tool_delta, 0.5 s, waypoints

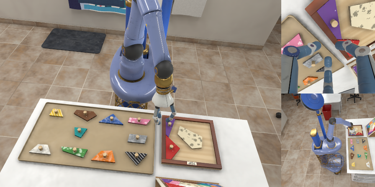R 155 791 615, 9 97 -23, 34 -25 -91, 35, tips 0 -25 146, 22 13 147, -22 13 147. Base. Camera 1788, 5 72 70, 100 -7 0

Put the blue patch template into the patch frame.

R339429482508489512501t500499500i500500500m500500500 B500500500
